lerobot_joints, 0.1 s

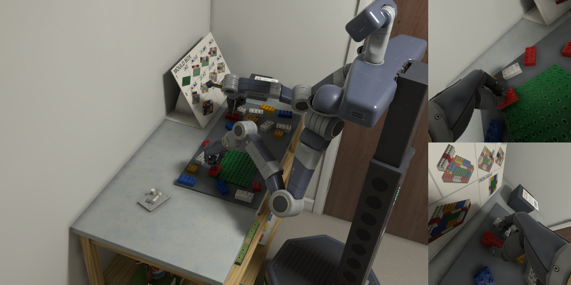R joints -16 54 -19 43 -22 -102 97, 612 -108 51, 0 0 -100, 28 -96 0, 38, tips 15 20 125, 24 74 126, 7 74 125, -10 40 66, -21 39 60. L joints 75 32 -87 112 13 -79 34, 463 250 57, 0 0 -100, -98 -20 0, 0, tips 15 -42 125, 24 -52 126, 7 -53 125, -10 -40 66, -21 -39 60. Torso joints 603. Base. Camera -300 1441 1269, 43 -66 -62, -83 -56 3
{"right_j1.pos": -16.1, "right_j2.pos": 54.3, "right_j3.pos": -18.6, "right_j4.pos": 42.6, "right_j5.pos": -21.6, "right_j6.pos": -101.5, "right_j7.pos": 97.0, "right_grip.pos": 40, "right_thumb_x.pos": 15.4, "right_thumb_y.pos": 20.3, "right_thumb_z.pos": 124.5, "right_index_x.pos": 24.0, "right_index_y.pos": 73.6, "right_index_z.pos": 125.6, "right_middle_x.pos": 6.6, "right_middle_y.pos": 73.8, "right_middle_z.pos": 124.9, "right_ring_x.pos": -9.7, "right_ring_y.pos": 40.3, "right_ring_z.pos": 66.2, "right_little_x.pos": -21.2, "right_little_y.pos": 39.2, "right_little_z.pos": 59.9, "left_j1.pos": 75.4, "left_j2.pos": 31.7, "left_j3.pos": -87.5, "left_j4.pos": 112.1, "left_j5.pos": 12.8, "left_j6.pos": -79.4, "left_j7.pos": 34.3, "left_grip.pos": 0, "left_thumb_x.pos": 15.0, "left_thumb_y.pos": -41.7, "left_thumb_z.pos": 124.6, "left_index_x.pos": 23.8, "left_index_y.pos": -52.0, "left_index_z.pos": 125.7, "left_middle_x.pos": 6.5, "left_middle_y.pos": -52.8, "left_middle_z.pos": 125.2, "left_ring_x.pos": -9.8, "left_ring_y.pos": -40.3, "left_ring_z.pos": 65.8, "left_little_x.pos": -21.4, "left_little_y.pos": -38.8, "left_little_z.pos": 59.5, "t1.pos": 603.2, "forward.pos": 0.0, "left.pos": 0.0, "turn_left.pos": 0.0}

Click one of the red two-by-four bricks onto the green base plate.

{"right_j1.pos": -16.1, "right_j2.pos": 54.3, "right_j3.pos": -18.6, "right_j4.pos": 42.5, "right_j5.pos": -21.6, "right_j6.pos": -101.5, "right_j7.pos": 97.0, "right_grip.pos": 40, "right_thumb_x.pos": 15.5, "right_thumb_y.pos": 20.2, "right_thumb_z.pos": 124.5, "right_index_x.pos": 24.0, "right_index_y.pos": 73.5, "right_index_z.pos": 125.6, "right_middle_x.pos": 6.6, "right_middle_y.pos": 73.9, "right_middle_z.pos": 124.9, "right_ring_x.pos": -9.8, "right_ring_y.pos": 39.6, "right_ring_z.pos": 66.0, "right_little_x.pos": -20.6, "right_little_y.pos": 38.8, "right_little_z.pos": 59.4, "left_j1.pos": 76.4, "left_j2.pos": 31.1, "left_j3.pos": -88.4, "left_j4.pos": 111.5, "left_j5.pos": 12.3, "left_j6.pos": -78.3, "left_j7.pos": 33.9, "left_grip.pos": 0, "left_thumb_x.pos": 17.0, "left_thumb_y.pos": -63.7, "left_thumb_z.pos": 114.6, "left_index_x.pos": 20.8, "left_index_y.pos": -41.0, "left_index_z.pos": 120.7, "left_middle_x.pos": 5.5, "left_middle_y.pos": -42.8, "left_middle_z.pos": 120.2, "left_ring_x.pos": -9.8, "left_ring_y.pos": -40.3, "left_ring_z.pos": 62.8, "left_little_x.pos": -20.4, "left_little_y.pos": -38.8, "left_little_z.pos": 56.5, "t1.pos": 603.2, "forward.pos": 0.0, "left.pos": -0.3, "turn_left.pos": 0.0}
